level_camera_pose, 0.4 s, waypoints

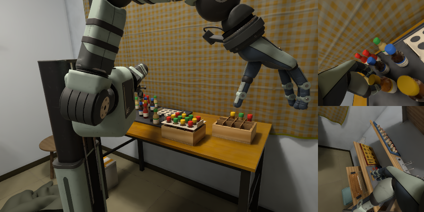R 194 93 333, 0 100 0, 100 0 -10, 81, tips 13 -10 103, 18 89 104, 3 90 105, -11 90 102. L -168 361 1522, 0 100 1, -18 1 -98, 20, tips 13 -23 104, 20 -56 105, 5 -56 105, -9 -34 54. Base. Camera 472, -1 27 96, 100 4 0
R548523333500600500600500490081t500500500i500500500m500500500r500500500 L458590630500600501482501402020t500500500i500500500m500500500r500500500 B500500500

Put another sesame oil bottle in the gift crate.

L458588630500600501482501402005t501488497i499507499m500506498r500500497
